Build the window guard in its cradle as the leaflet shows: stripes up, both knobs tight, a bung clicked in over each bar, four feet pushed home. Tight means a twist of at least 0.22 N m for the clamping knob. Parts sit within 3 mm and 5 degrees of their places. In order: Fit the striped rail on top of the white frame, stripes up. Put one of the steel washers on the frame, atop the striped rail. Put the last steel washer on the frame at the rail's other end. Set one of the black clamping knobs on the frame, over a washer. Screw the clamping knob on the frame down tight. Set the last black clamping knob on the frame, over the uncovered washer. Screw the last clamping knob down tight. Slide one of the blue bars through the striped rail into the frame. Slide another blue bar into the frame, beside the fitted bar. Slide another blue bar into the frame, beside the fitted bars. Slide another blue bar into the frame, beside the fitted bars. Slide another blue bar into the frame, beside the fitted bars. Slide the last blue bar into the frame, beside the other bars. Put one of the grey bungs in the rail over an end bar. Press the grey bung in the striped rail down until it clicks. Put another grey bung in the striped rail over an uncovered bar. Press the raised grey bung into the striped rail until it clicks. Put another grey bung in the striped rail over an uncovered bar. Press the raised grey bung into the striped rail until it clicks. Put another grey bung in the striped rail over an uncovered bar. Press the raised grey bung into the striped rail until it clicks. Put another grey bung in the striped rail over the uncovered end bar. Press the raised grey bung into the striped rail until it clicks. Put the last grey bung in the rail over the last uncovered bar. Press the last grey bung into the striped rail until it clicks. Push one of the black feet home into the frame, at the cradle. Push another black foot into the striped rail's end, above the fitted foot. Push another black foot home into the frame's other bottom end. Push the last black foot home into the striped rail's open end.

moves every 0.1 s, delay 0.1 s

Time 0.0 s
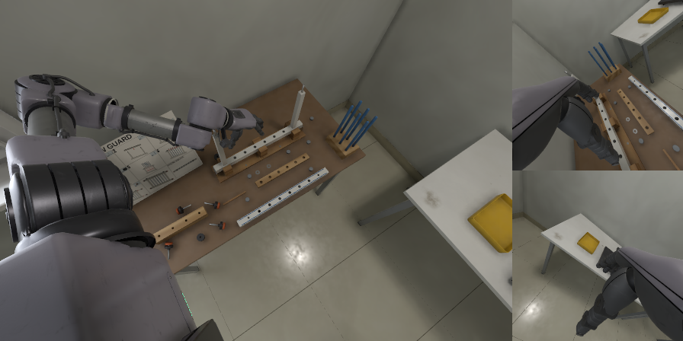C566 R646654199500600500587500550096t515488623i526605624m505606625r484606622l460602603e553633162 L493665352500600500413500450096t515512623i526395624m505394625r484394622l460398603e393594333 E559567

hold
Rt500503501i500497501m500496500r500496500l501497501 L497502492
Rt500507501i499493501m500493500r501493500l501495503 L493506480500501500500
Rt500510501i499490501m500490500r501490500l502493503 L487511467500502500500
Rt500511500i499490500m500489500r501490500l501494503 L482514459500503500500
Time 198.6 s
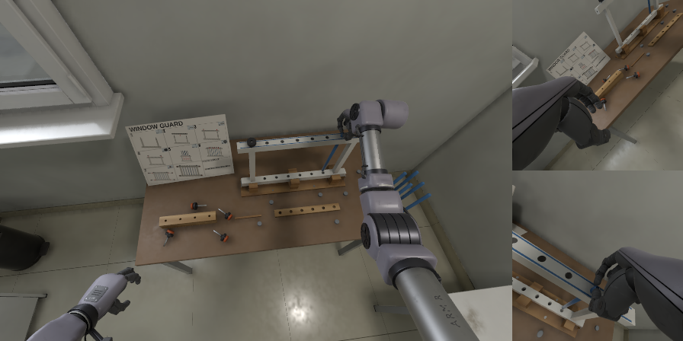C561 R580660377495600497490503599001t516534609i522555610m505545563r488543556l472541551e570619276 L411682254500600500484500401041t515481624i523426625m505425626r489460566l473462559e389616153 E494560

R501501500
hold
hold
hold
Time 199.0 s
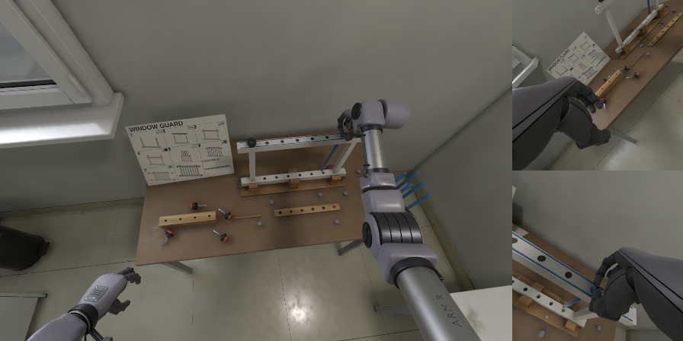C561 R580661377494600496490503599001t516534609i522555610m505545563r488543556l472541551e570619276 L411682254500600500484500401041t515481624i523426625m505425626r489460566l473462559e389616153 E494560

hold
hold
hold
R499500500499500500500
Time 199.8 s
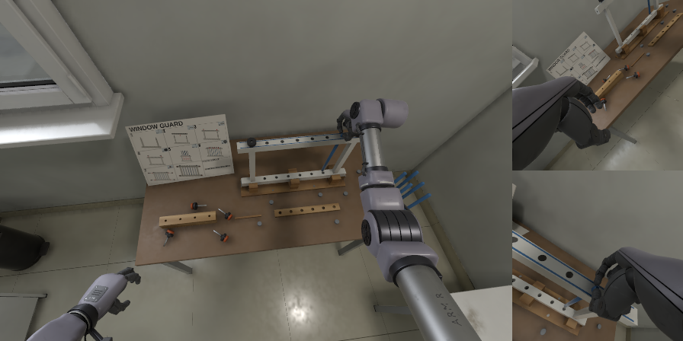C561 R580661377495600494490506599001t516534609i522555610m505545563r488543556l472541551e570617278 L411682254500600500484500401041t515481624i523426625m505425626r489460566l473462559e389616153 E494560

R500501501498500500500
R500504500
R500504501
R500503500
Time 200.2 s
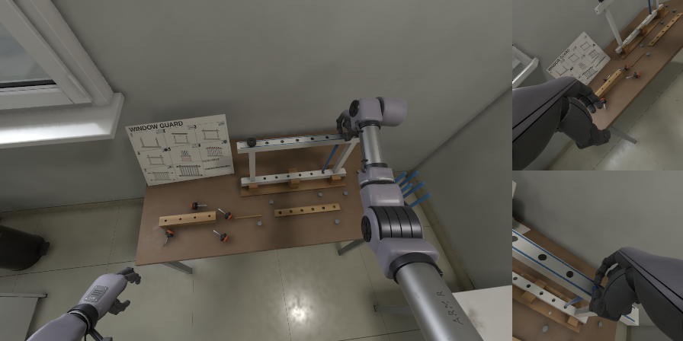C561 R580662377495600492490508599001t516534609i522555609m505545563r488543556l472541551e569616279 L411682254500600500484500401041t515481624i523426625m505425626r489460566l473462559e389616153 E494560

R500503499t504518490i499485490
hold
hold
R500501499
R500499499
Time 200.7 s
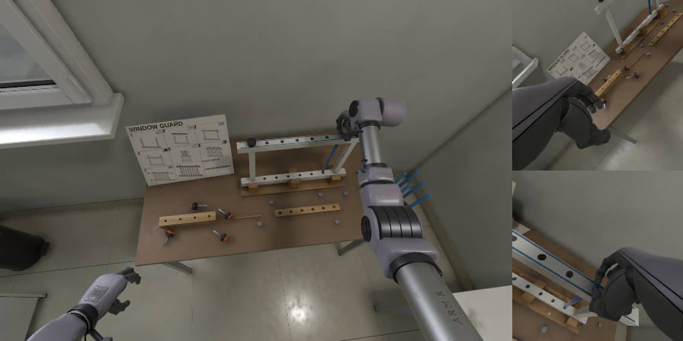C561 R580662377495600492490508599001t516534609i522554609m505545563r488543556l472541551e569616279 L411683254500600500484500401041t515481624i523426625m505425626r489460566l473462559e389616153 E494560

R500497499
R500496500
hold
hold
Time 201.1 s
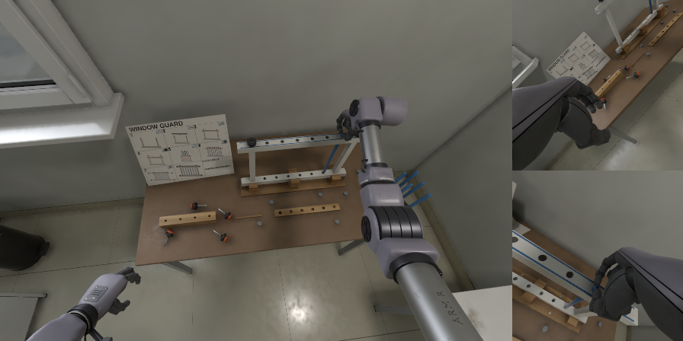C561 R580661377495600492490508599000t516534609i522555610m505545563r488543556l472541551e569616279 L411682254500600500484500401041t515481624i523426625m505425626r489460566l473462559e389616153 E494560

R500499500
hold
hold
hold
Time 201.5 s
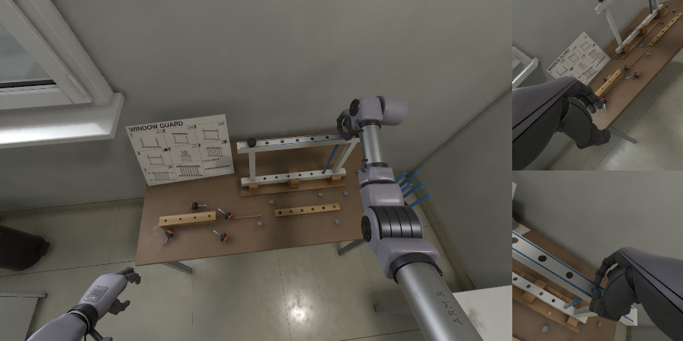C561 R580661377495600492490508599000t516534609i522555610m505545563r488543556l472541551e569616279 L411682254500600500484500401041t515481624i523426625m505425626r489460566l473462559e389616153 E494560

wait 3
R500501500
R500503500501500500500
R500505500
R500505500
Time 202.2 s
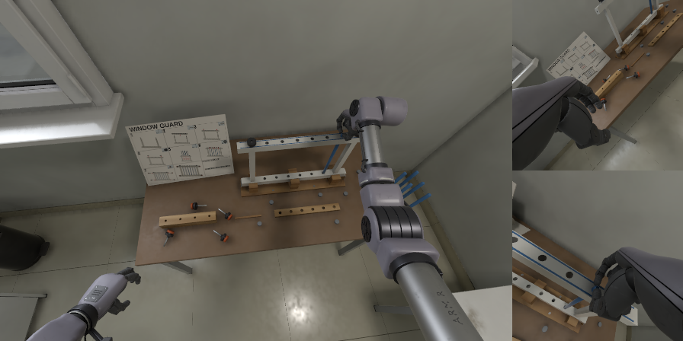C561 R580662377495600492490507599000t516534609i522555610m505545563r488543556l472541551e569616278 L411682254500600500484500401041t515481624i523426625m505425626r489460566l473462559e389616153 E494560

R500503500
hold
hold
hold
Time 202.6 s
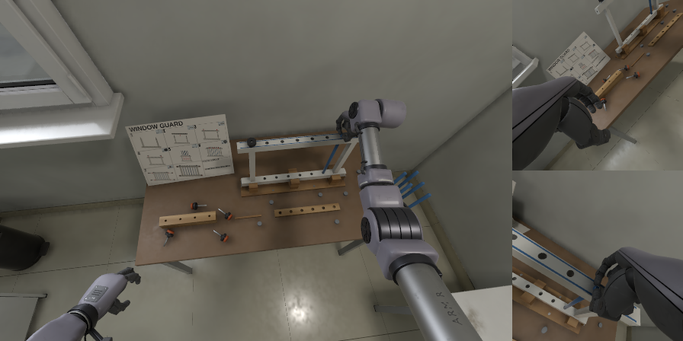C561 R580663377495600492490507599000t516534609i522555610m505545563r488543556l472541551e569617278 L411682254500600500484500401041t515481624i523426625m505425626r489460566l473462559e389616153 E494560

hold
Rt502510495i499492495
Rt500499500i500499500
Ri500501500
Rt500499500
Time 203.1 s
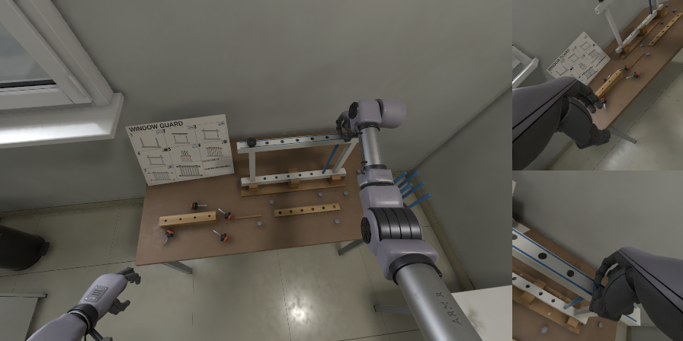C561 R580663377495600492490507599001t516534609i522554610m505545563r488543556l472541551e569617278 L411682254500600500484500401041t515481624i523426625m505425626r489460566l473462559e389616153 E494560

Rt500498500i500504500m500500502r500499502l500499501
Rt500496500i501507500m500499506r500499505l500499504
Rt500497500r500497506l500499504
Rt500499499m500500506r500498506l500499505
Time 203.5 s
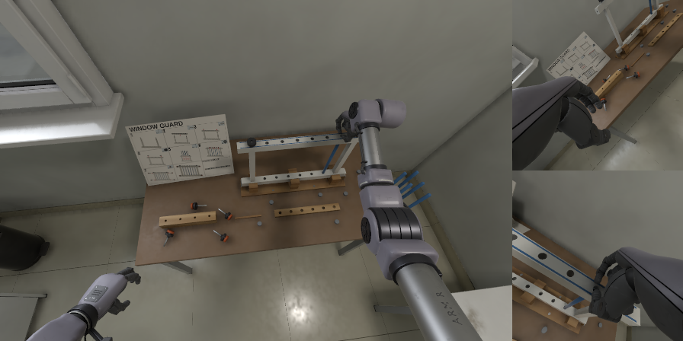C561 R580663377495600492490507599007t516531609i522561610m505544568r488541560l472539554e569617278 L411682254500600500484500401041t515481624i523426625m505425626r489460566l473462559e389616153 E494560

Ri500501500m500500506r500499505l500499504
Rr500500504l500499504
R500494500l500499503
R500483500m500500501
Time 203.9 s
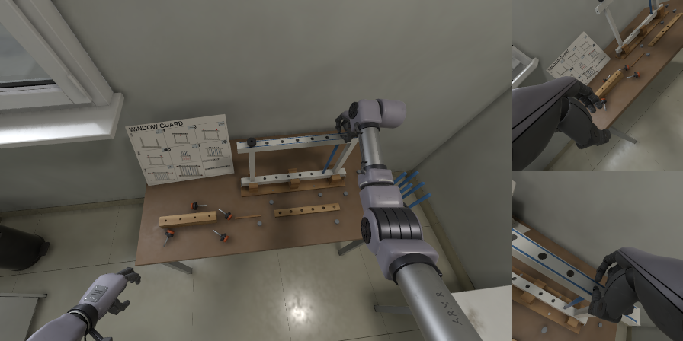C561 R580661377495600492490507599007t516531608i522562610m505544573r489540565l473538559e569617278 L411682254500600500484500401041t515481624i523426625m505425626r489460566l473462559e389616153 E494560

R509476496500503499500t500499500i500501500m500500501
R523478488501507499500
R536485480501511499500
R543489476501513500500
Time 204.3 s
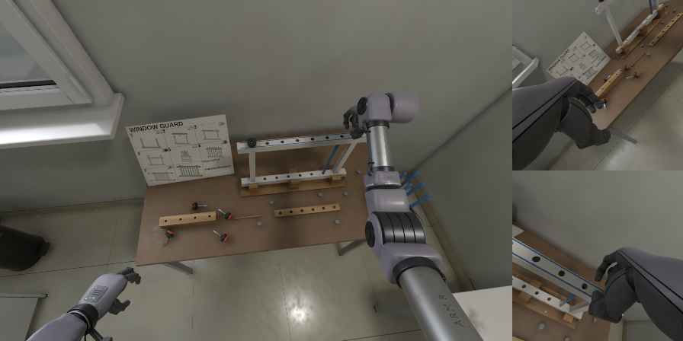C560 R590653371496600494501506600008t516530608i522563610m505544574r489540566l473538560e574621274 L411682254500600500484500401041t515481624i523426625m505425626r489460566l473462559e389616153 E494560

R547493477501514500500
R548498478500514499500
R549505479500515499500
R549510480501515499500
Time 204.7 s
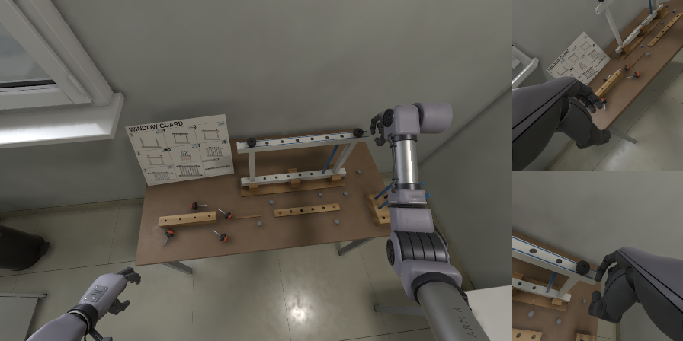C561 R610653363496600497522504598008t516530608i522563610m505544574r489540566l473538560e587625266 L411682254500600500484500401041t515481624i523426625m505425626r489460566l473462559e389616153 E494560

R549515482501516498500
R547518483501516498500
R546520484501516498500
R547522482501516498500
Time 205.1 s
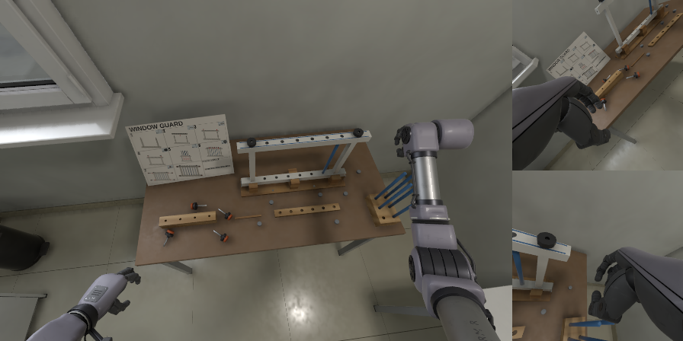C561 R629660355497600499543502590008t516530608i522563610m505544574r489540566l473538560e597627258 L411682254500600500484500401041t515481624i523426625m505425626r489460566l473462559e389616153 E494560

R546522482501516498500
R543521483501515498500
R536517486501513498500
R526513490500510499500
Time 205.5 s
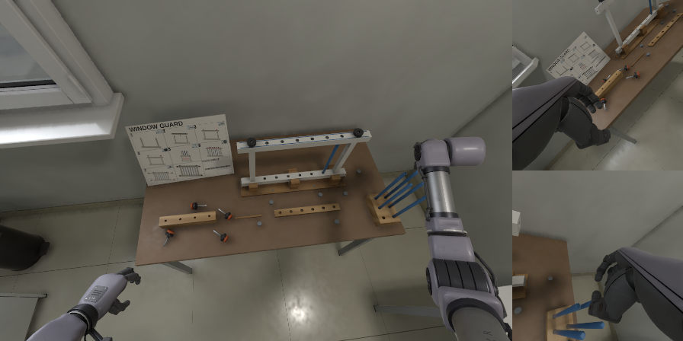C561 R644667349499600500558500581008t516530608i522563610m505544574r489540566l473538560e603628253 L411682254500600500484500401041t515481624i523426625m505425626r489460566l473462559e389616153 E494560

R515509494500507499500
R507504497
hold
hold
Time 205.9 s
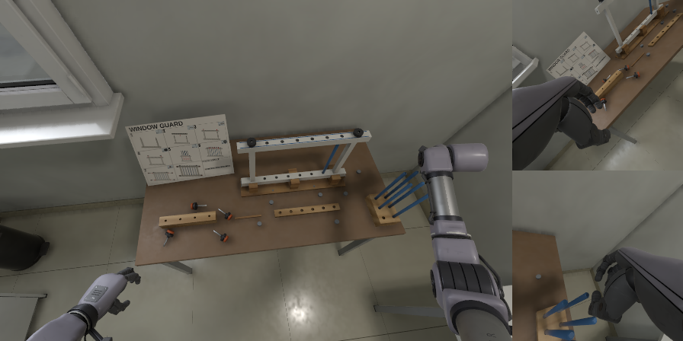C561 R648670347500600500563500577008t516530608i522563610m505544574r489540566l473538560e603627252 L411682254500600500484500401041t515481624i523426625m505425626r489460566l473462559e389616153 E494560

hold
hold
R501509500
R502517500
R501521500
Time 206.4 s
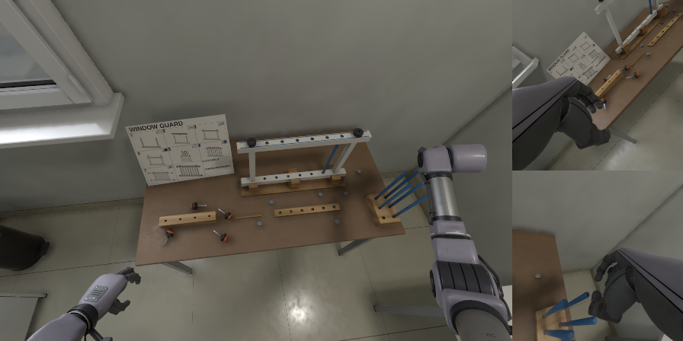C561 R649673347500600500563500577008t516530608i522563610m505544574r489540566l473538560e603628253 L411682254500600500484500401041t515481624i523426625m505425626r489460566l473462559e389616153 E494560

R500519500
R500515500
R501510500
R501505500
